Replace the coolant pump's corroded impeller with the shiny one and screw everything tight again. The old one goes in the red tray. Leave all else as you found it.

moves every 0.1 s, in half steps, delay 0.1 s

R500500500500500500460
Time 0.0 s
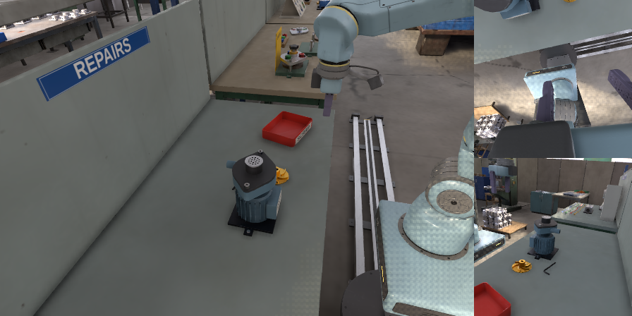C537 R552588406500600500530500595072e625523375

R489494502500516500460
R470484506500544500460
R451474509500568500460
R442470510498582501470
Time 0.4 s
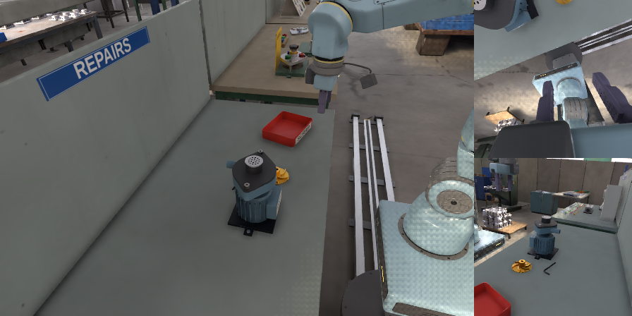C537 R546584407500600500558499582038e620523378

R439470513498588501500
R441476513500592500500
R445482515499594498500
R450488515500594500500
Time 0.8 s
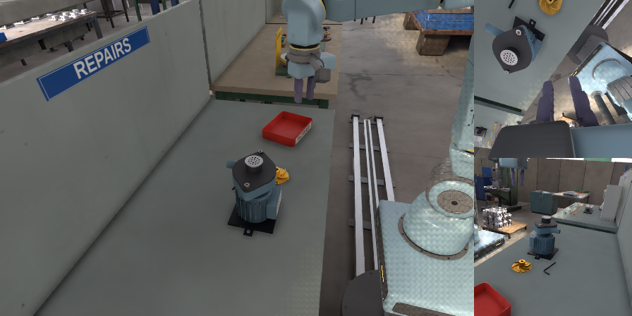C537 R533578410500600500597500526022e609525385

R452496515500592500500
R460506513498594501500
R466514514498594501500
R469522511500594500500
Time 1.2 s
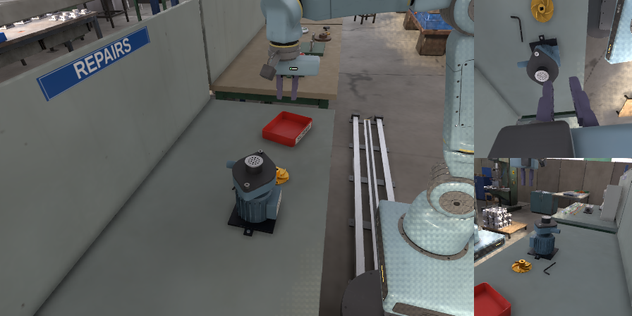C537 R524579413500600500590500456022e601527389

R472532512500592500500e467508498
R478538510500592500500e469508490
R483546507500592500500e470508481
R485554506500596500500e472508480
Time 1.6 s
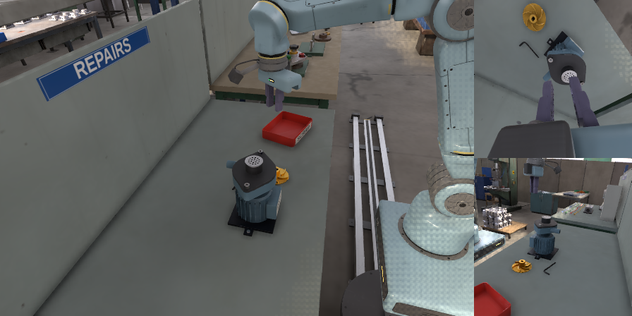C537 R518587416500600500540500408022e594529387

R488560503500594500500
R491560504500592500500
R492554503500580500500
R494542499500562500500
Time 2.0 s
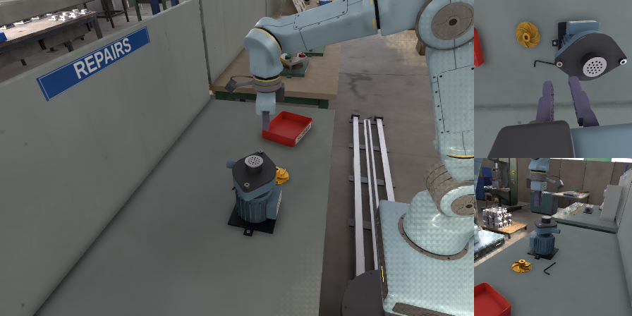C537 R516600416500600500474500403022e588531385

R497526499501540502500
R497512499
R500502500500502500500
hold
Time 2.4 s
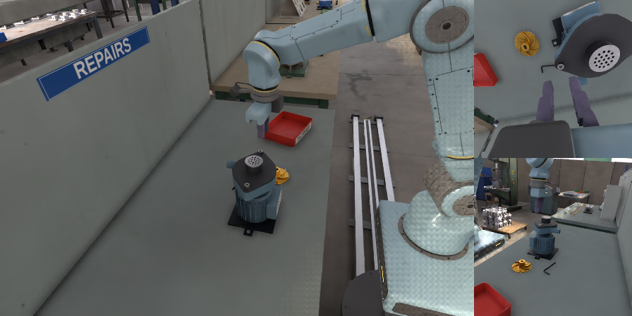C537 R515604416500600500457500410022e587531385

hold
R497516499
R491540501
R489552502
R492550503
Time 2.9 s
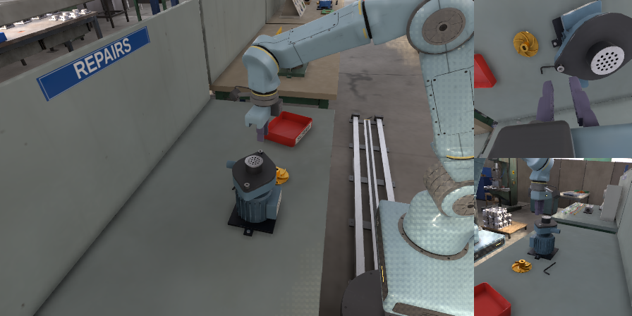C537 R514609416500600500458500409022e583533385

R497540502
R498534501
R498522497
R497510492
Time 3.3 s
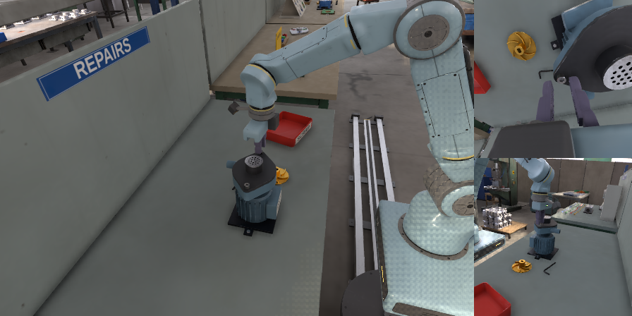C537 R513618417500600500457500409022e580534386

R497500492
hold
hold
R500500500498500501478
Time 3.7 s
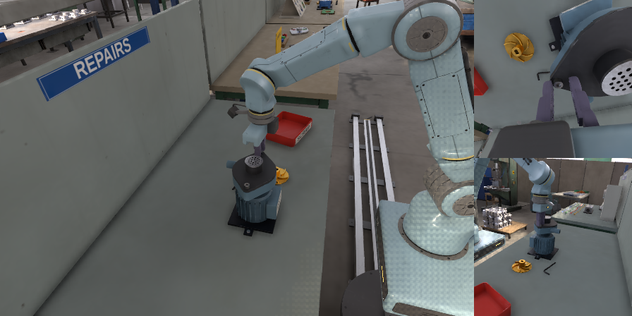C537 R513618416500600500458500409022e580534385

hold
R500500500500500500500
hold
hold
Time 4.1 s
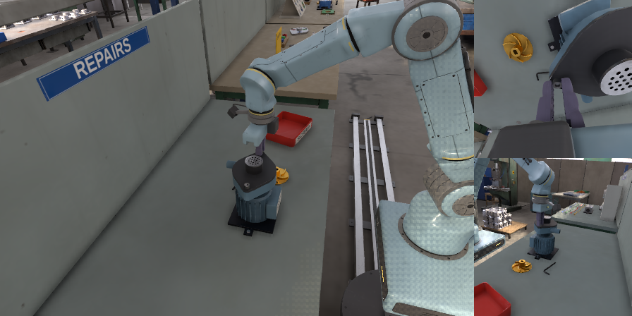C537 R513618415500600500458499409011e580534386

hold
hold
hold
R499500503500490500500
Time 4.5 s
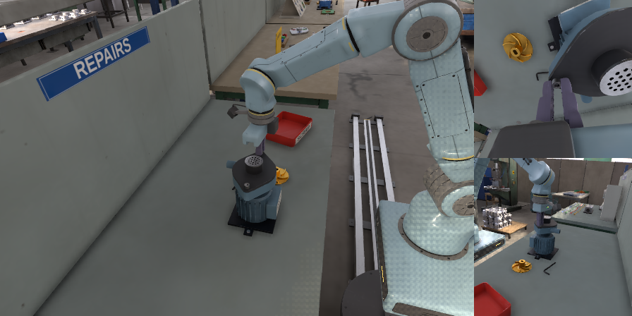C537 R513618415500600499458499409011e580534386

R498500501500478500500
R498500501500468500500
R498500501502462499500
R498500501502456499500
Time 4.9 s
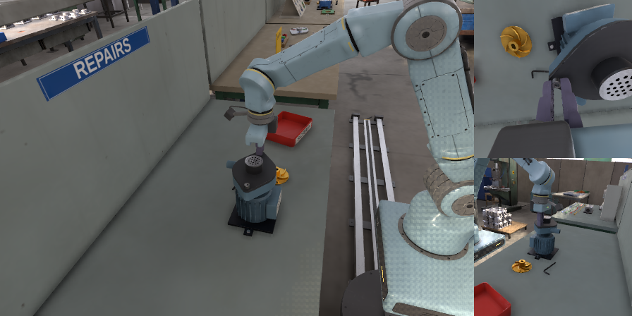C537 R512618415500600500479500402010e580534387

R498500501500444500500
R498500501500424500500
R498500501500404500500
R497500499500396500500
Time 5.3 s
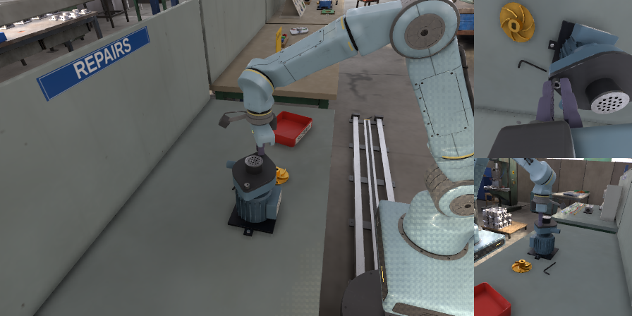C537 R512618415500600500525500403010e581534388

R497500499500394500500
R497500499500394500500
R497500499500394500500
R499500498501394502500e507500524
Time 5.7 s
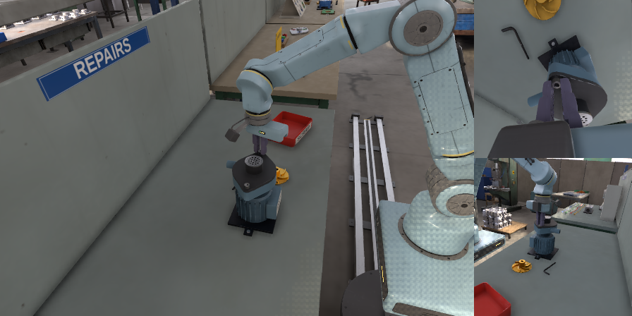C537 R511618414501600500592499460010e581535393

R499500498501394502500
R499500498500394500500
R501500497500396500500
R502500499501396502500
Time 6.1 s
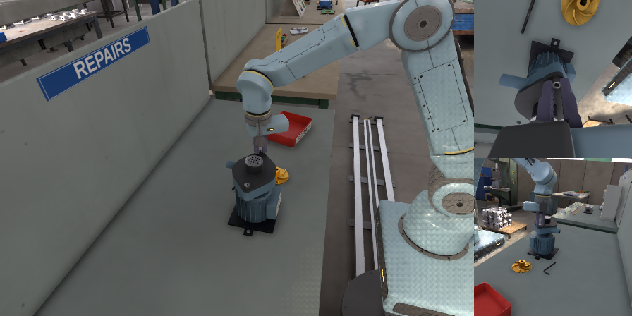C537 R511618413501600500596499528010e582535396

R502498499501392502500
R502498499501392502500
R502498499499394503500
R503498501499394503500
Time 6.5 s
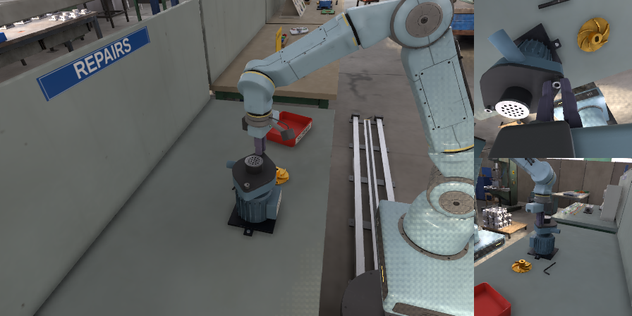C537 R512618413501600500537500593010e584535401

R503498501501392502500
R503498501501394502500
R504498502499394503500e512502525
R502498503499394503500
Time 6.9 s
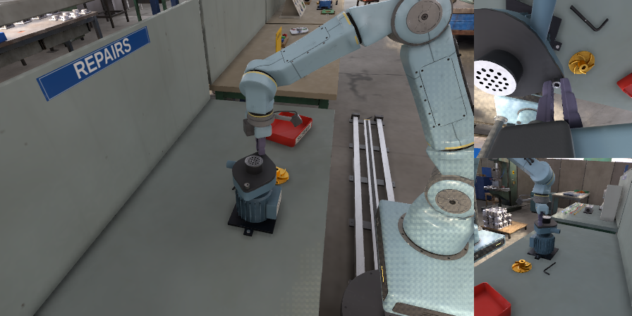C537 R513618413501600500458500591010e586535405

R502498503499394503500
R502498503499396503500
R502498503499394503500
R501498504499392503500
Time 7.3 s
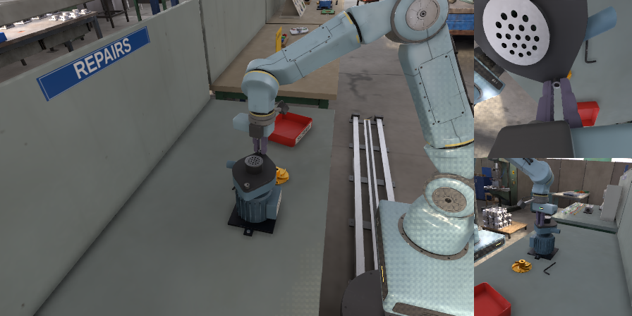C537 R513618414501600500406501533010e588536410

R501498504499396503500
R501496502499430503500
R501496502501472502500
hold
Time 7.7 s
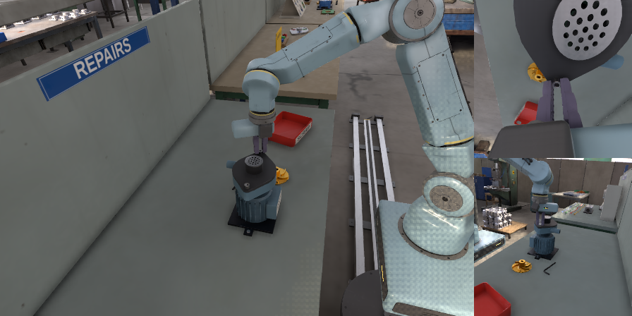C537 R513618414500600500402500481010e589538414

R502498499500500500500
R502498499500500500510
hold
R503498501500504500500
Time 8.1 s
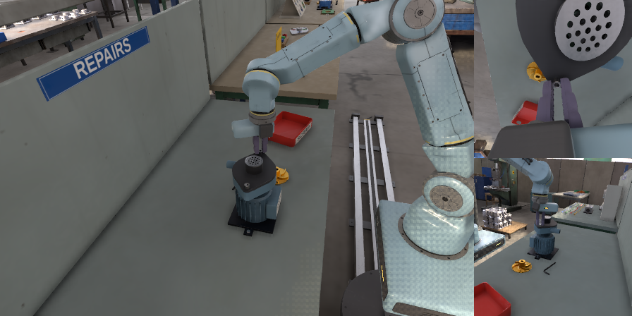C537 R513618414500600500402500481019e589537414

R504502499500536500500e502498496
R507502496500578500500
R504500492499600498500
R499500491499604498500
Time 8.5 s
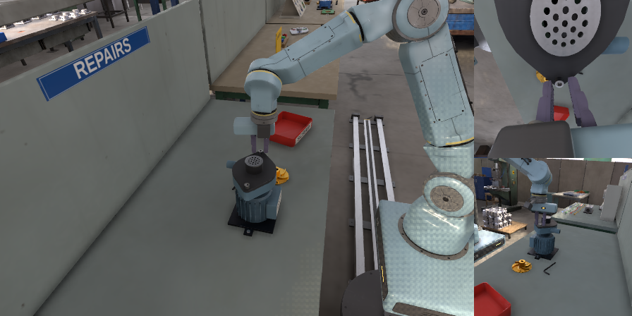C537 R514618413500600500404500530020e589536410

R496500493500604500500
R493500493500604500500
R491500494499604498500
R492500496499604498500
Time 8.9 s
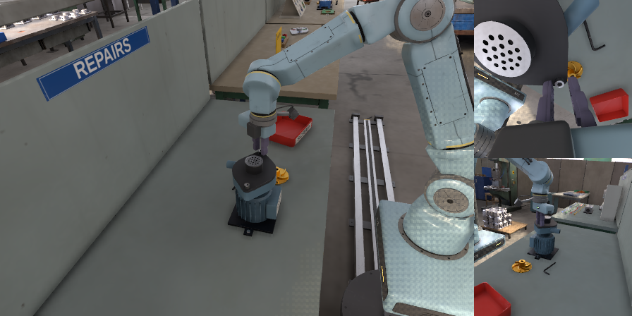C537 R513618412500600500454500589020e587535405

R493500497500604500500
R492500498500602500500e489502488
R491500501499602498500
R491500504499606498500
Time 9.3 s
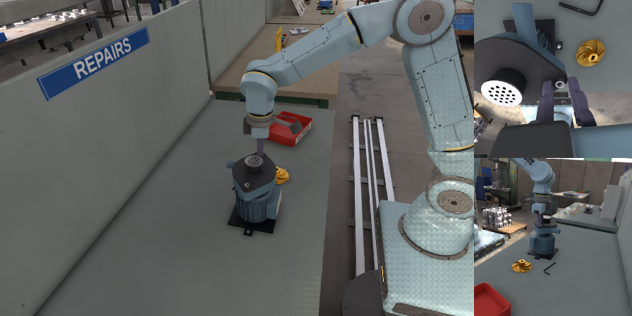C537 R512618412500600500521500598020e586535402

R491500504499608498500
R495502506499608498500
R496502508501608497500
R496500508502608499500
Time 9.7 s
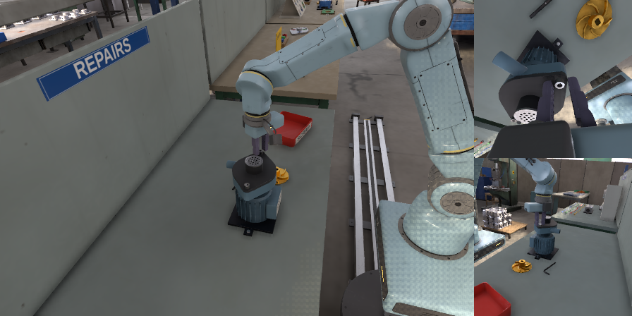C537 R510618413500600500586500551020e583535398

R497500509500610500500
R501498509500608500500
R501500509499610498500e496500491
R503500508499608498500
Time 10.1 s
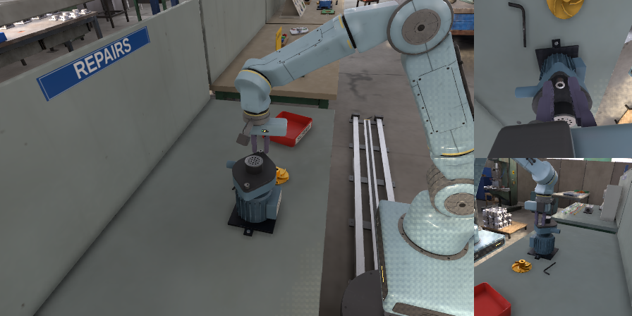C537 R510618415500600500592500461020e581535394

R506500508500610500500
R508500504500608500500
R508500504500608500500
R508500504500608500500
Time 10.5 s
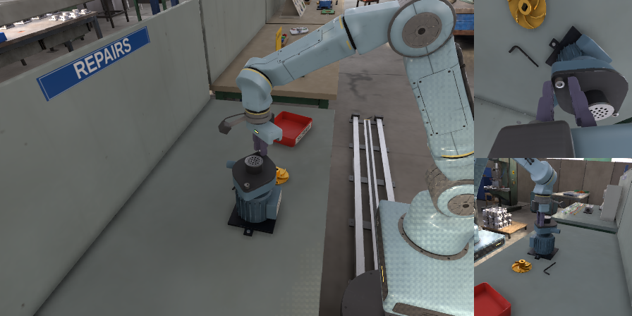C537 R511618416500600500534500406020e580535390

R508500497500606500500
R508500494500598500488
R504500495500560500500
R501498497500514500500
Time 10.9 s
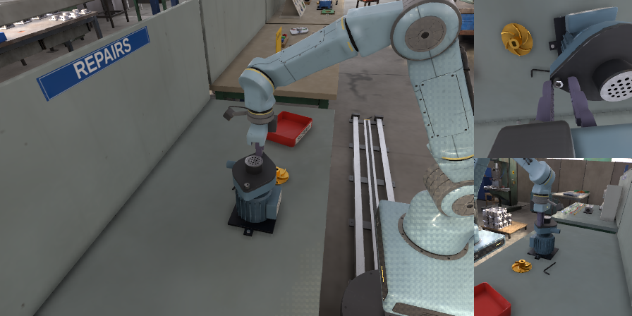C537 R513618415500600500468500405013e580534386

R497500499500458500500
R496500501500414500500
R496500501500396500500e505500525
R494500499501394502497
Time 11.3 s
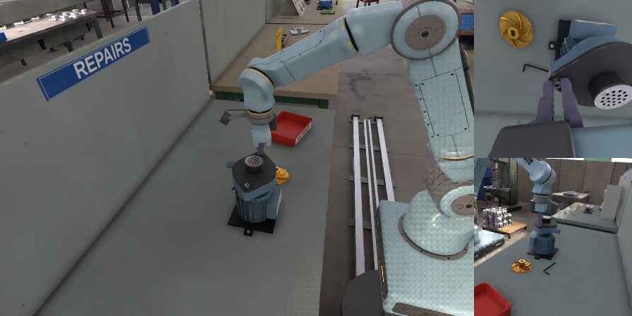C537 R512618415500600500520500402011e581534389

R496500498501394502497
R496500498500394500497
R496500498500394500497
R498500497500392500497
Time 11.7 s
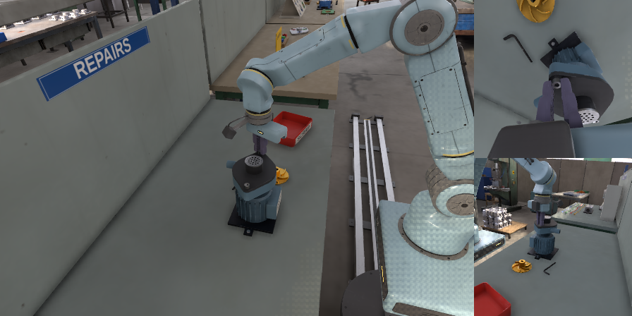C537 R511618415500600500585500447011e582534393

R498500497500394500497
R499500496500394500497
R501500497501396502497
R501500497501394502497
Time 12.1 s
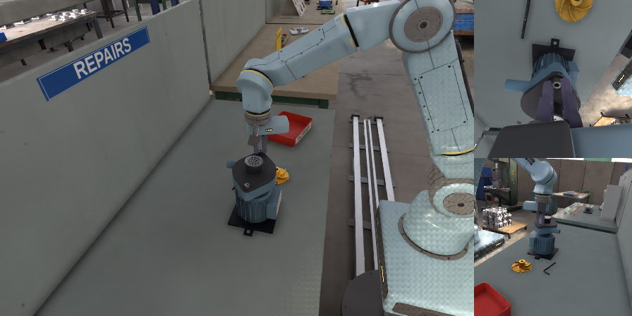C537 R511618413500600500597500524011e583535396

R501500497501394502500
R503500498501396502500
R503500498501394502500e509502523
R504500499501394502500
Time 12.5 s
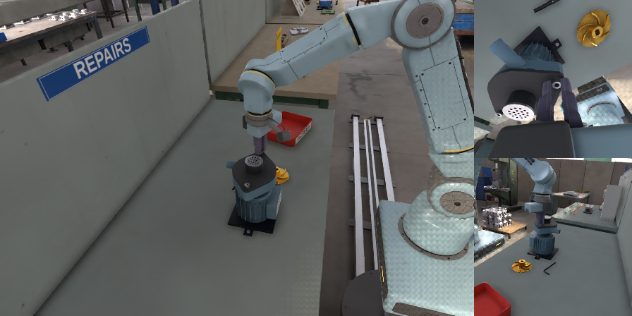C537 R511618413500600500549500587011e584535400

R503500501501394502497
R504500502501394502497
R504500502501394502500
R504500502501394502497
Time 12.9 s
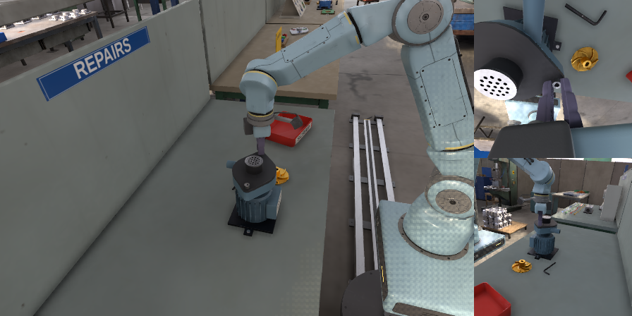C537 R512618413500600500471500596010e586535404

R503500505501394502497
R503500505501394502500
R502500506501394502497
R502498506498394501500e508508533
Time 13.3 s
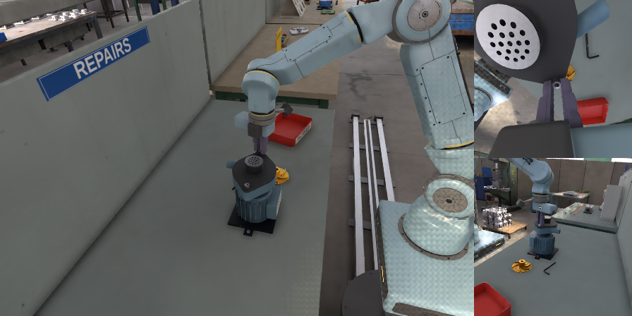C537 R513618413500600500411500545010e588536409

R502498506498394501497
R500498507501396502500
R499498506501422502500
R499498503501466502500
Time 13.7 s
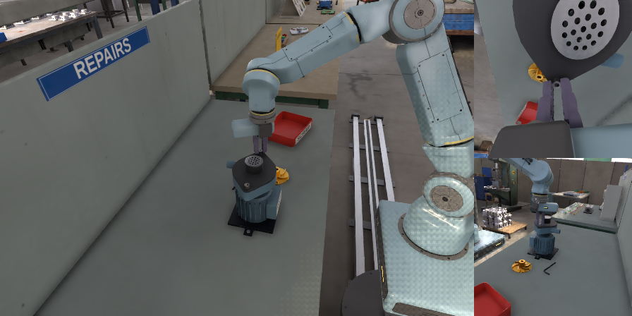C537 R513618414500600500402500479011e589538414

hold
hold
R501500502500502500510
R503500501500510500509
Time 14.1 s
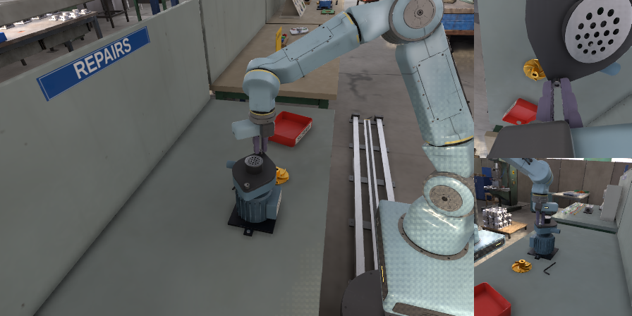C537 R513618414500600500405500470011e589538415

R506500498500546500500
R507500493499584498500
R503500491499600498500
R499502491500602500500
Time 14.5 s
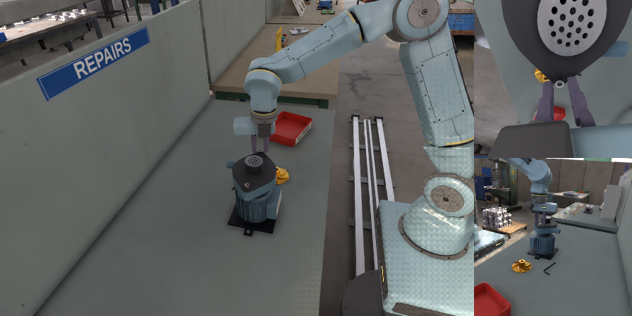C537 R514618413500600500403500522020e589536410

R497500492500604500500
R494500495499606498500e492498481
R492500496499604498500e490500485
R492500496502604499500e489498481
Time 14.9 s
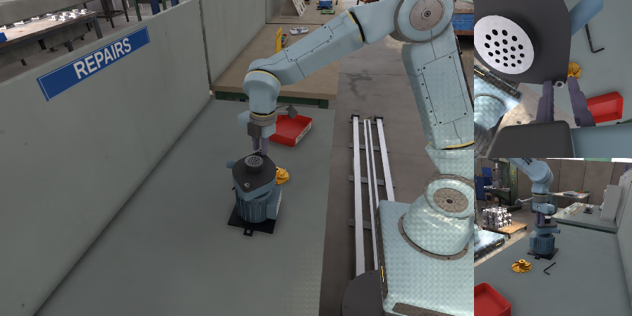C537 R513618412500600500448500585020e587535406

R492500496502604499500
R492500498499604498500
R491500501499604498500
R491500501500604500500
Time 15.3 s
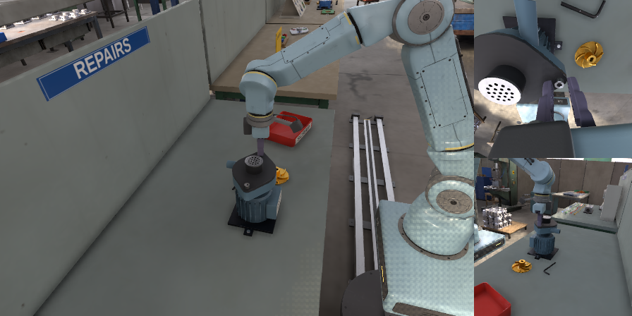C537 R512618412500600500515500599020e586535402

R491500504500606500500
R493500507499610498500
R495502506499610498500
R496500508500608500500
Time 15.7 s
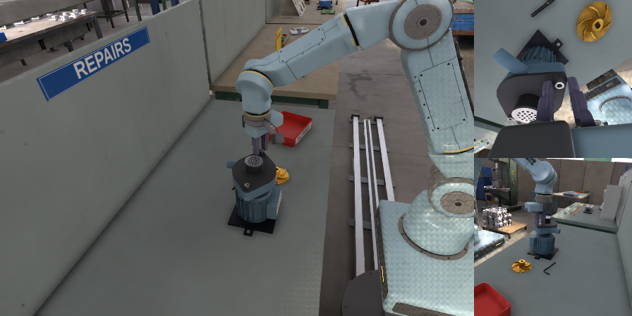C537 R510618413500600500588500547020e582535397

R497500509500608500500
R500500510499608498500e494502492
R503500508499608498500e496500493
R504500509500608500500
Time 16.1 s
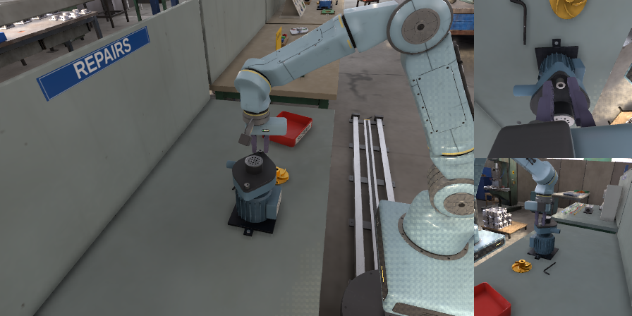C537 R510618415500600500595500467020e581535394

R504500507500610500500
R506500505499608498500
R508500504499608498500
R508500502500606500500
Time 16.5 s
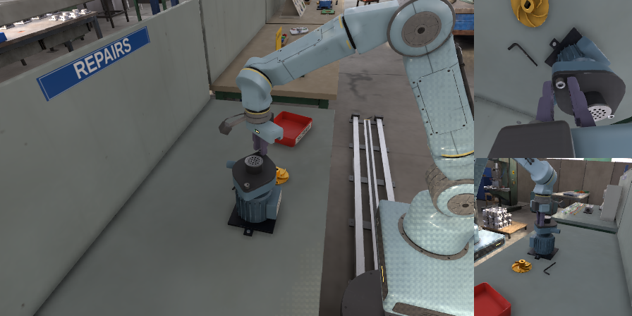C537 R511618416500600499539499408020e580535390

R509500499500606500500
R507500496500592500488
R502500496500552500500
R501500497500502500500
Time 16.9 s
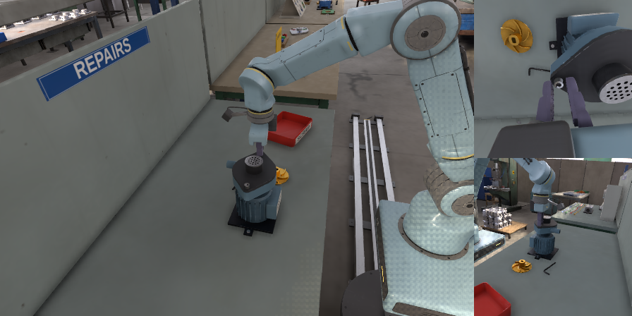C537 R512618415500600499478499403011e580534386

R498500501500448500500
R496500501501410502500
R496500501501396502497
R497500499500392500497
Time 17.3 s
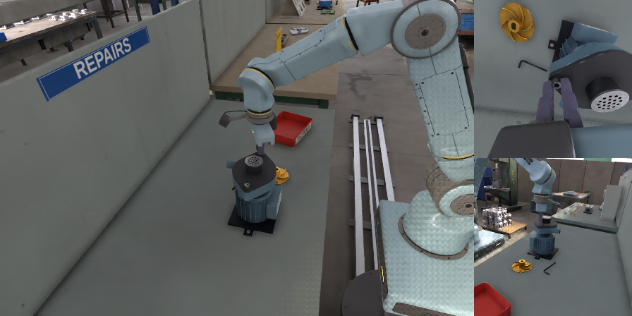C537 R511618415500600500533500406011e581534389

R497500499500392500497e505502525
R497500499500394500497
R499500498501396502497
R499500498501394502504
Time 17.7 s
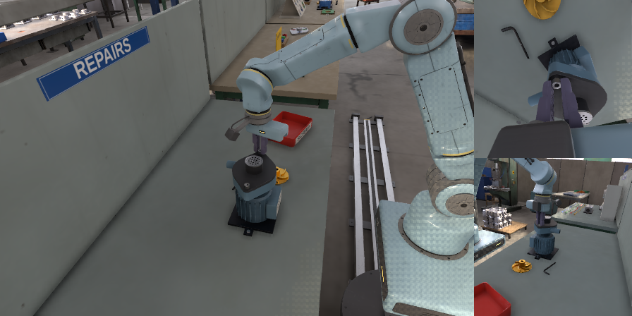C537 R511618414500600499591500460011e582534393

R499500498503394501500
R501500497503394501500
R502500499501394502500
R502500499500394500500
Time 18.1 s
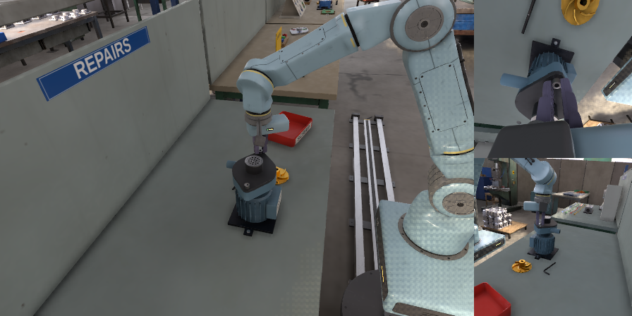C537 R511618413500600500592500538011e583535397

R502500499503394501500
R503500501501394502500
R503500501501394502500
R504500502501394502500e511502524
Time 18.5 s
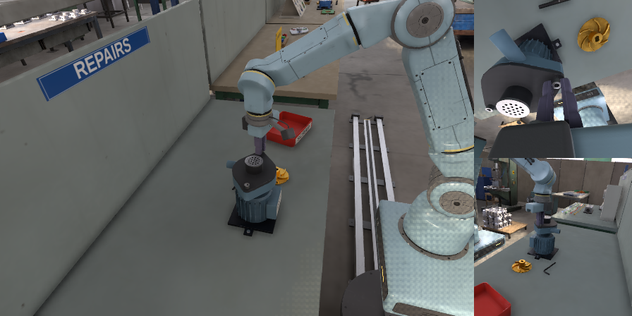C537 R512618413500600500537500593010e584535400

R504500502501392502500
R504500502501392502500
R504500502501396502500
R503498505499394503500
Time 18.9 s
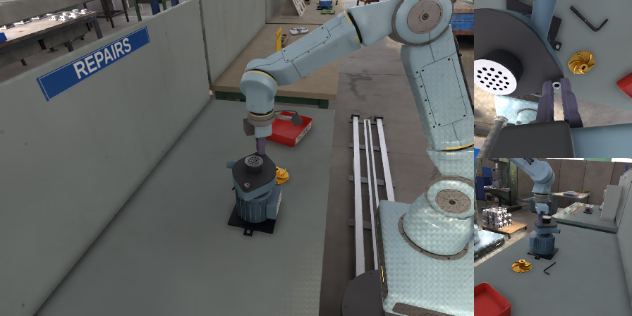C537 R513618413501600500457500590010e586535405

R503498505499394503500
R503498505501392502500
R502498506501396502500
R502498506499394503500
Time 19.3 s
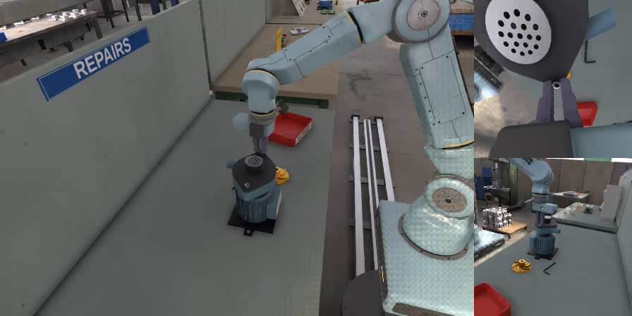C537 R513618413500600500409500541011e588536408

R502498506499394503500e509510535
R500498507501398502500
R501498504501430502500
R501498502500474500500
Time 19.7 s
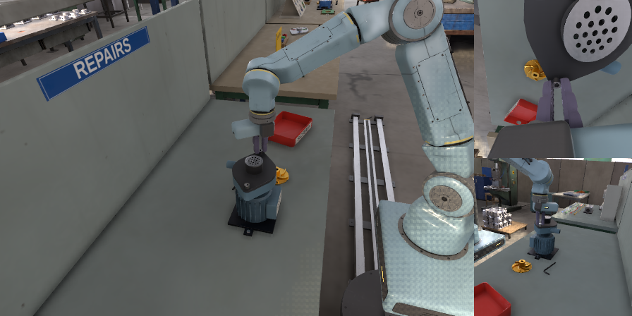C537 R513618414500600500407500463011e589538416

R501498502
R501498502500500500500
hold
R501498502500502500510
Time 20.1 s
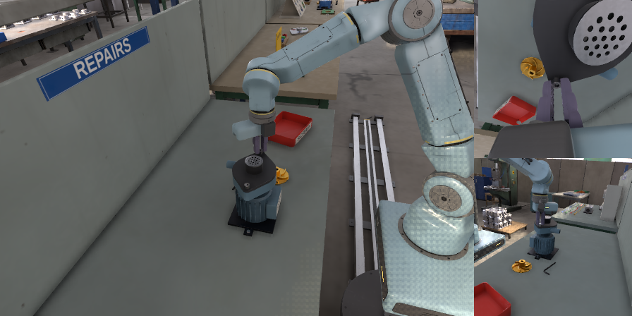C537 R513618414500600500408500460011e589538416

R501498502500502500509
R503500501500504500500
R505502497500536500500
R505500494499578498500
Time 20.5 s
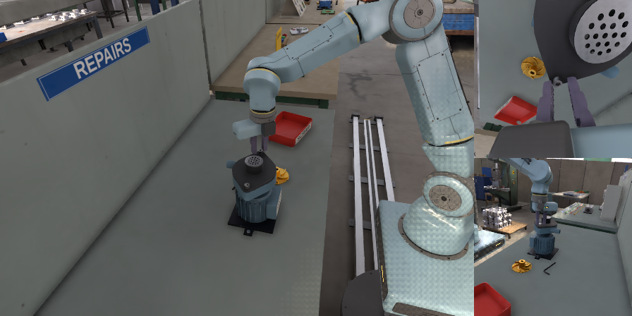C537 R514618415500600500404500472020e590538415

R504500492499598498500
R502500492500604500500
R499500491500604500500
R494500492499604498500
